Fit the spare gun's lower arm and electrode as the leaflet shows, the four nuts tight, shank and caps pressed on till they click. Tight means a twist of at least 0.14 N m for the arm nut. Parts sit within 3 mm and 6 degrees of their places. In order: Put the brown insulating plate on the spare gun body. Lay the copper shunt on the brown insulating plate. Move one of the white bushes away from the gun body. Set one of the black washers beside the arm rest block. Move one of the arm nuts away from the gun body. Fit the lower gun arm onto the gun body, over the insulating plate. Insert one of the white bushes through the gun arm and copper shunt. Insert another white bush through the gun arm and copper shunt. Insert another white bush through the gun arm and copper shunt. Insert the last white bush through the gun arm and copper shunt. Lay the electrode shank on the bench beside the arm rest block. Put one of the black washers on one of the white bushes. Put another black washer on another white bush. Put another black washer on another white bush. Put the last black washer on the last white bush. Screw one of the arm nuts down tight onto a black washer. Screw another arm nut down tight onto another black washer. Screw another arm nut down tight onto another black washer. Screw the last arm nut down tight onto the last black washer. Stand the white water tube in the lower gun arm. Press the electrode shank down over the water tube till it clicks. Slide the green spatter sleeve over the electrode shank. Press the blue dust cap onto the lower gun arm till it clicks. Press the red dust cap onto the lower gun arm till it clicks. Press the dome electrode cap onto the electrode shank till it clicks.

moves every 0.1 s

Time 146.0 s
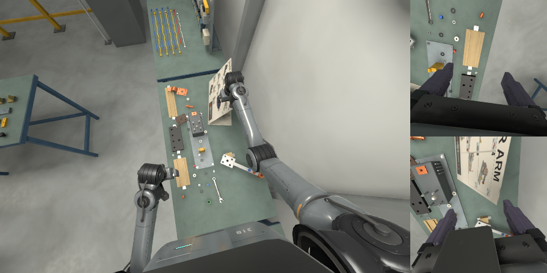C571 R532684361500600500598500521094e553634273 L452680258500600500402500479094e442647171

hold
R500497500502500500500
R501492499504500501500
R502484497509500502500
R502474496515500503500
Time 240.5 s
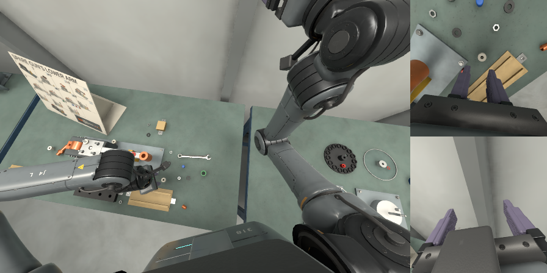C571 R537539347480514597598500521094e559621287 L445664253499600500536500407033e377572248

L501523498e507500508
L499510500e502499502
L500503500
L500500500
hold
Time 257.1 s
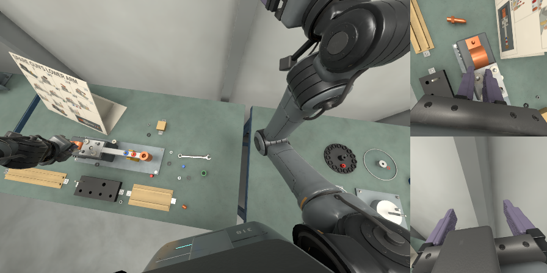C571 R537540347480514597598500521094e559622287 L362639285466590527563500578020e360563200

L501503501501500500500
L501504501
L500505500
L500505500
L500505500
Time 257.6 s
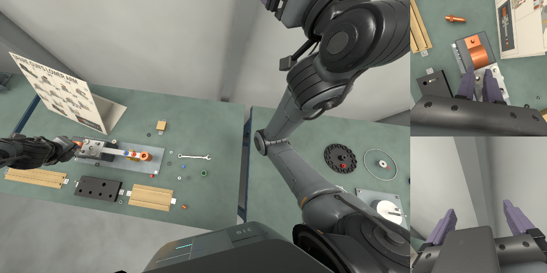C571 R537540347480514597598500521094e559622287 L362641285466590528563500578020e360563200

L500505500
L500505500
L500505500
L500505500
L500505500
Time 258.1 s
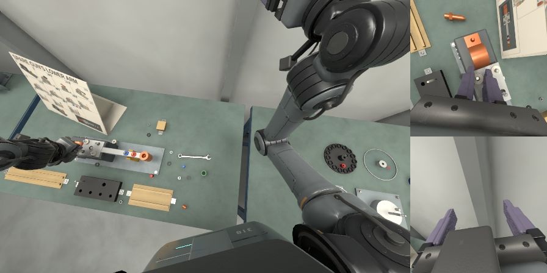C571 R537540347480514597598500521094e559622287 L362644285466590528563500578020e360564200

L500505500
L500505500
L500505500
L500505500
L500505500
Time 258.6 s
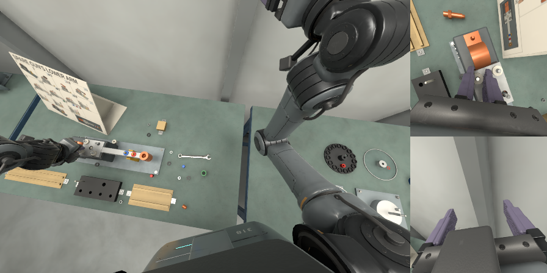C571 R537540347480514597598500521094e559622287 L362647285466590528563500578020e360564200

L500506500
L500506500
L500504500
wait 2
L500501500500500500510
L500501500500500500509
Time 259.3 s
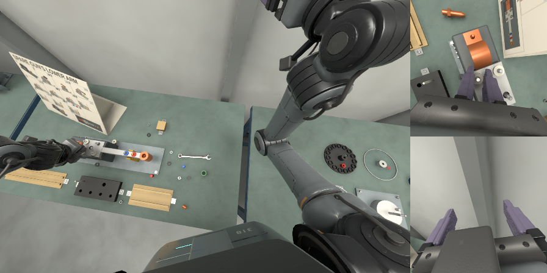C571 R537540347480514597598500521094e559622287 L362649285466590528563500578020e360565201

hold
hold
hold
hold
L500496500
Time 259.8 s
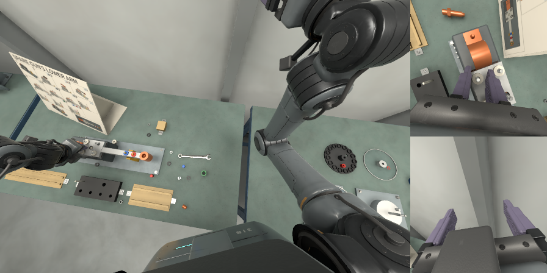C571 R537540347480514597598500521094e559622287 L362649285466590528563500578029e360565201

L500490500
L501483502500493500500
L504478506499480498500e504483534
L508479512498468497504e509473553
L511484515498459496500e517463563
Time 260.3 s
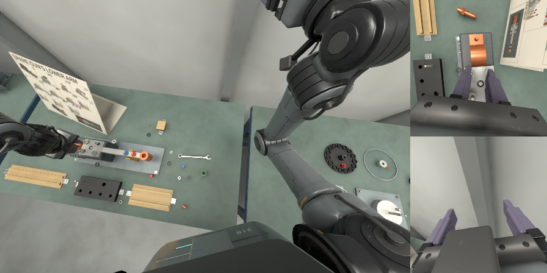C571 R537540347480514597598500521094e559622287 L365639289462591514532499595029e362558212

L512490514499455496500e525461564
L512493514499454496500e529467557
L513498515500454495500e529479550
L514501516501454496500e527490543
L516507516502454496500e526495538
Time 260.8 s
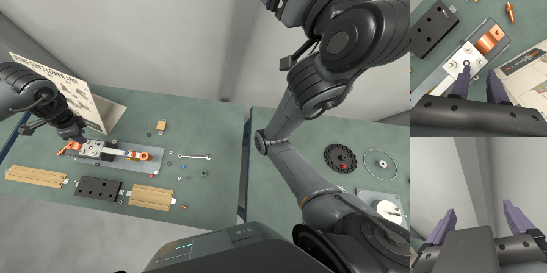C571 R537540347480514597598500520094e559622287 L372638297472594483448500585033e376544241

L516513517503454496500e523501532
L515522518504455497500e517514527
L514534518504457498500
L512544514503464498500
L508549510503475499500
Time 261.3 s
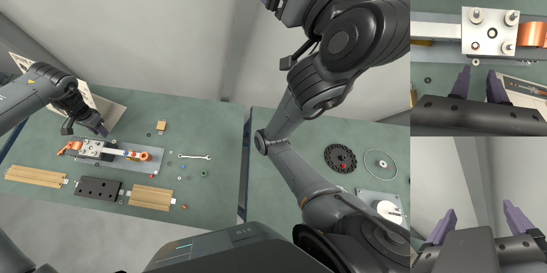C571 R537540347480514597598500521094e559622287 L379655306494597475403500525033e385554256

L504545506502486500500
L501533503501494500500
L500519501
hold
L500501500
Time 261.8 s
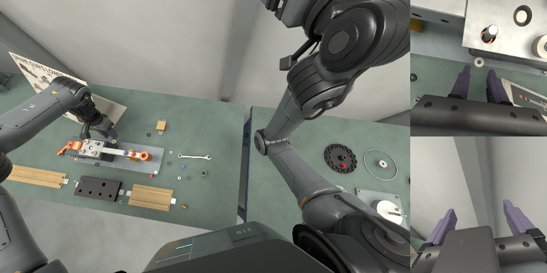C571 R537540347480514597598500521094e559621287 L380667307496597476401500516033e387564259

hold
hold
L499503496
L499507491
L498512489
L499516491
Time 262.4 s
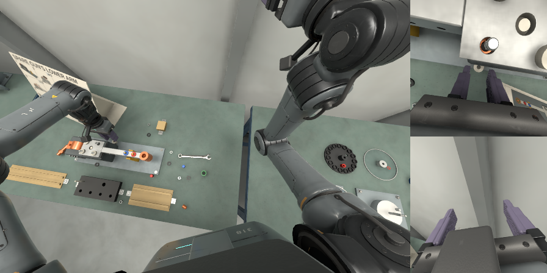C571 R537540347480514597598500521094e558622287 L380671304496597476401500516033e385565257

L499514494
L500509497
L500504499
hold
hold
L500500500500500500467
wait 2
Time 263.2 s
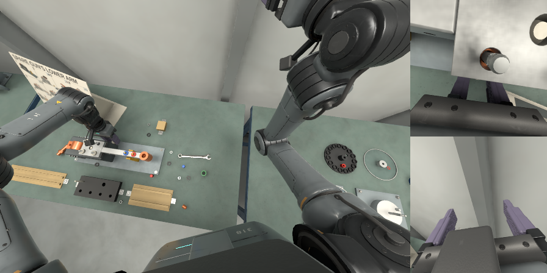C571 R537540347480514597598500521094e558622287 L379675302496597476401500516033e384568256

hold
hold
hold
hold
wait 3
L500494500
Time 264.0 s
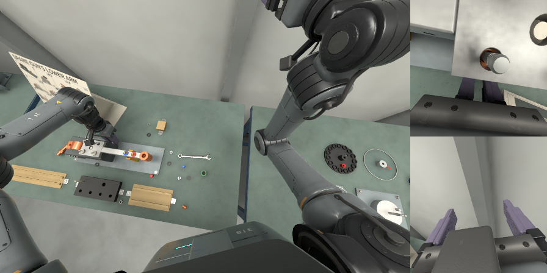C571 R537540347480514597598500521094e558622287 L379675302496597476401500516019e384568256

L500486500
L500473500
L499461499
L499453498500503500500
L500450496500506499500e494468488
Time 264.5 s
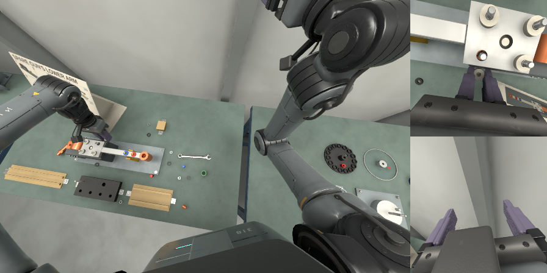C571 R537540347480514597598500521094e558622287 L379658302495597477402499518019e381559252

L500450491499513500500e497461487
L499453487499521500500e495463481
L499467481499528500500e492473478
L499483480499530500500
L500498486499521500500
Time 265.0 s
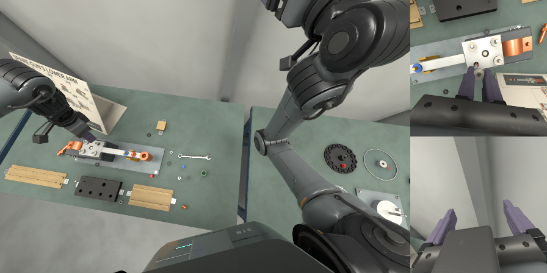C571 R537540347480514597598500521094e558622287 L379638294486597480417500556019e377542241

L500507495500509500500
L500507500
hold
hold
hold
L500501500
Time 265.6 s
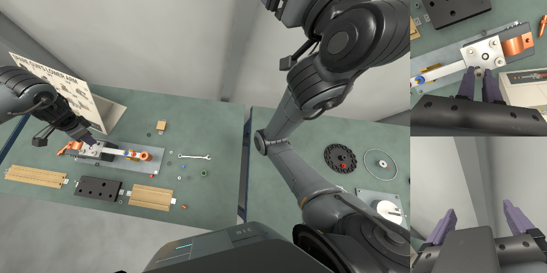C571 R537540347480514597598500521094e559622287 L379640292485597481422500563019e376543240

L500502500
L500503500
L500504500
L500505500
L500505500
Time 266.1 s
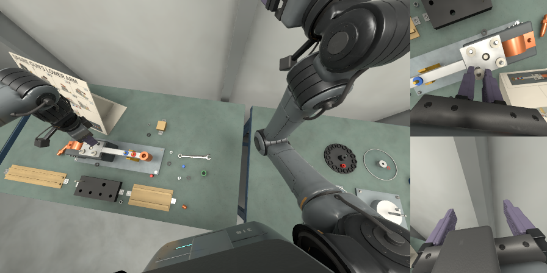C571 R537540347480514597598500521094e559622287 L379642292485597481422500563019e375544241

L500505500
L500505500
L500505500
L500505500
L500505500
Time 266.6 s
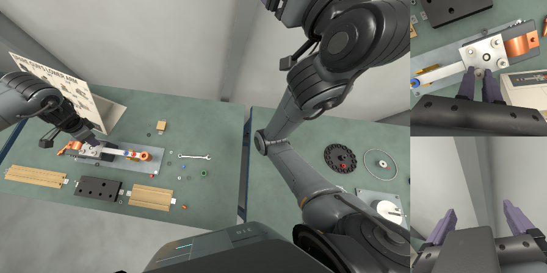C571 R537540347480514597598500521094e559622287 L379645292485597481422500563019e375545241

L500506500
L500506500
L500505500
L500505500
L500505500
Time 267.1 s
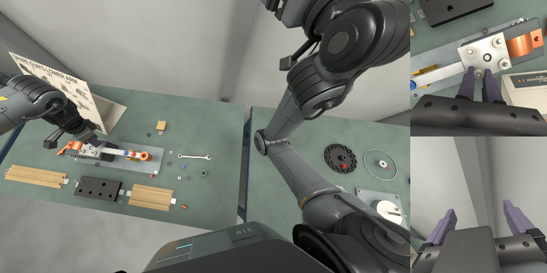C571 R537540347480514597598500521094e559622287 L379648292485597481422500563019e375547242

L500505500
L500505500
L500504500
hold
hold
L500500500
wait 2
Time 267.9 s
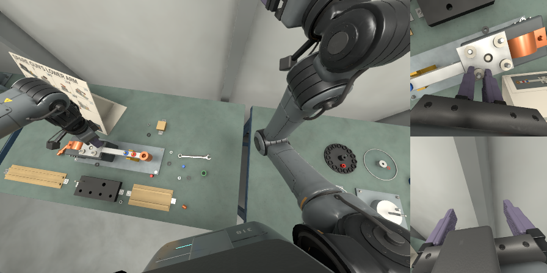C571 R537540347480514597598500521094e559622287 L379649292485597481422500563019e375548242

hold
L500500500500500500510
hold
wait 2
L500498500500500500504
L500494500
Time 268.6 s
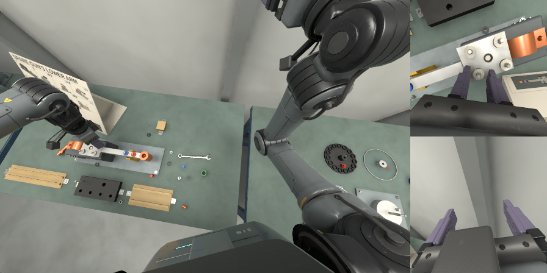C571 R537540347480514597598500521094e558622287 L379649292485597481422500563033e375548242

L497487500
L488479499502499498500
L477478497504498496500
L464484496507497495500
L455492496509496494500
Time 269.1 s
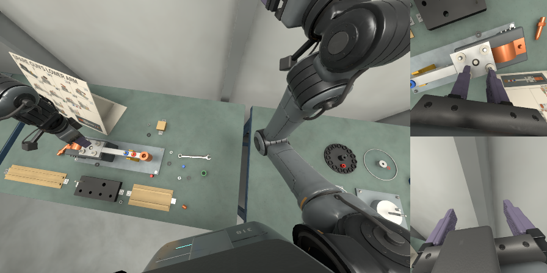C571 R537540347480514597598500521094e558622287 L369640292490599487420500561033e370546232

L452498495509496493500e485507468
L452501495510496493500e488508472
L453504496510495494500e489515475
L452506495510495494500e491518481
L453509496510496494500e493520486
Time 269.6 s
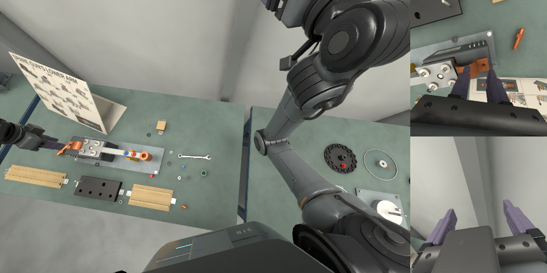C571 R537540347480514597598500521094e558622287 L343641289504600505415500553033e364552218

L453512496510496495500e495520492
L454516496510496495500e497519499
L457520496510496495500e500520507
L460526497509496496500e503524516
L465532498508497497500
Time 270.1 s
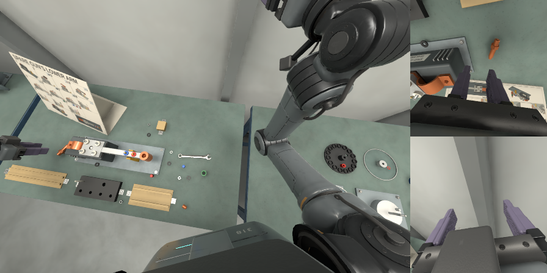C571 R537540347480514597598500521094e559622287 L318651287513596524412500547033e363564221

L474538499506498497500
L483537499504498498500
L492529500
L497519500
L499509501
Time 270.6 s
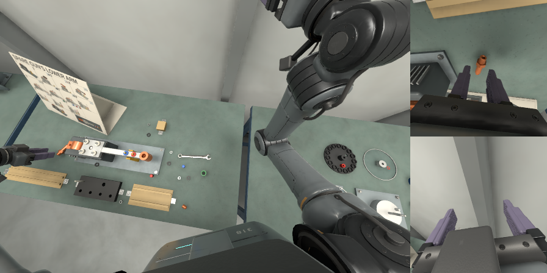C571 R537540347480514597598500521094e559622287 L310667286515594530411500545033e368579232

hold
hold
hold
L499507504501502500500
L498515508501505500500
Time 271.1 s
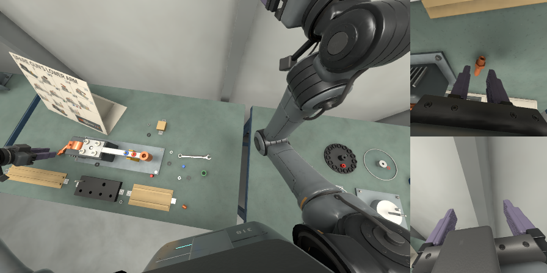C571 R537540347480514597598500521094e559622287 L309669287515594531411500546033e369581233

L502523510500504500500
L504526510500502500500
L503522507
L502514504
L500506503
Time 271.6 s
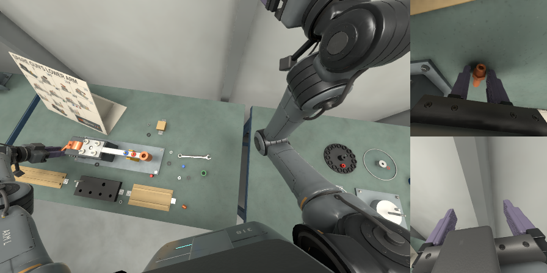C571 R537540347480514597598500521094e559622287 L311680291517594530413500549033e375594237

hold
hold
L499500500500500500467
hold
hold
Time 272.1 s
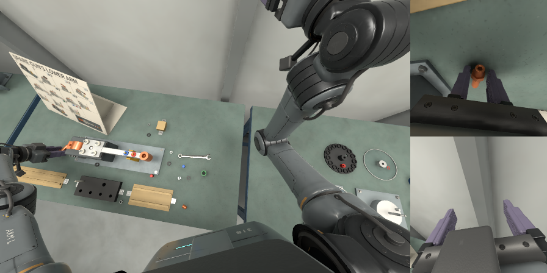C571 R537540347480514597598500521094e559622287 L311680291517594530413500549033e375595237

hold
hold
hold
hold
hold
L500493500
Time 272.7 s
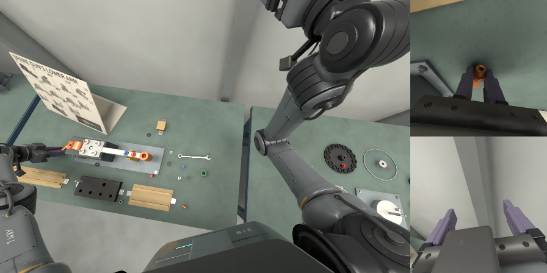C571 R537540347480514597598500521094e559622287 L311680291517594530413500549023e375595237

L500484500
L502468501
L506456501500502500500e490461502
L513450501500504500500e483453490
L520450501499506499500e481453478
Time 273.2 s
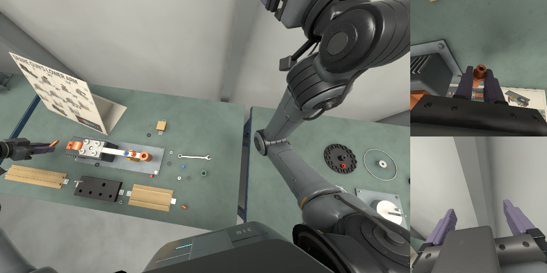C571 R537540347480514597598500521094e559622286 L314660292517594530415499552023e371578237

L530452502499509499500e482461467
L537457504499511499500e484468465
L542463505500513499500e488476467
L547471506500514499500e491488474
L551477507500515500500e495493480
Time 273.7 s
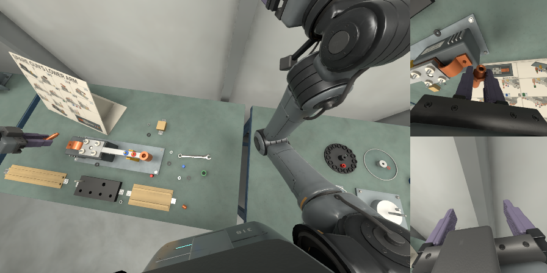C571 R537540347480514597598500521094e558621287 L336639295523594525429499570023e363563219

L553483507500516500500e498494487
L554488508500517499500e498493493
L555493507500517499500e500494498
L555497508500517499500
L555500507500516499500
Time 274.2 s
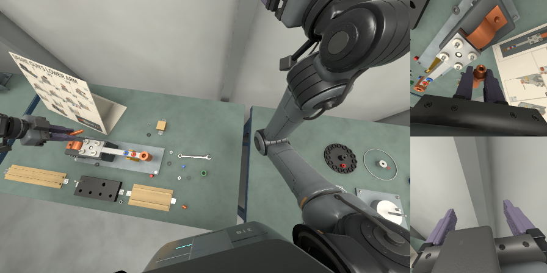C571 R537540347480514597598500521094e558622287 L366635298530594516454499589023e362560216

L555503507500516499500
L555506507500517500500
L554509507500517500500
L553511507500516500500e507497521
L552512507500516499500e508498524
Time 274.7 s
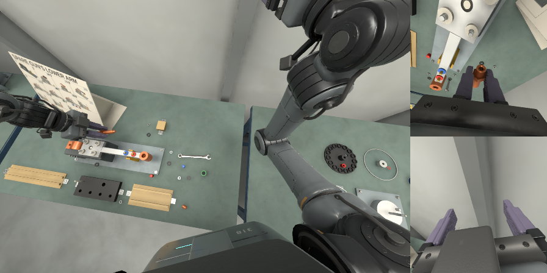C571 R537539347480514597598500521094e559621287 L395640302533594506484499599023e365560224

L552514507500516499500
L551517507500515500500
L550519506500515500500
L548521506500515500500
L548524507500515500500e519508534
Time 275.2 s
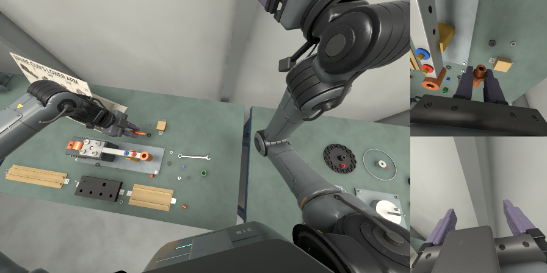C571 R537540347480514597598500521094e559622286 L423651305533594495514500599023e372564241

L546526506500514500500e524508533
L544528506500514499500e524511533
L541533506500513499500e527514532
L537537505500511500500
L528540504501509500500
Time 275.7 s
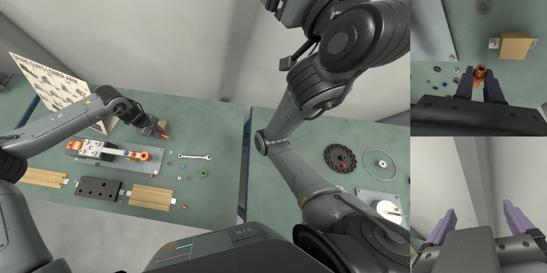C571 R537540347480514597598500520094e559622287 L446669308532594487537500593023e387570259

L519539503501506500500
L509529501
L502517500
L499508500500500500500
hold
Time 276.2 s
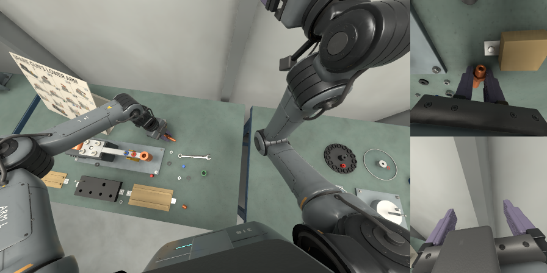C571 R537540347480514597598500521094e559622287 L449680309531594486541500591023e393578263

hold
L500500500
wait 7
L500500500500500500510
L500500500500500500508
hold
hold
hold
hold
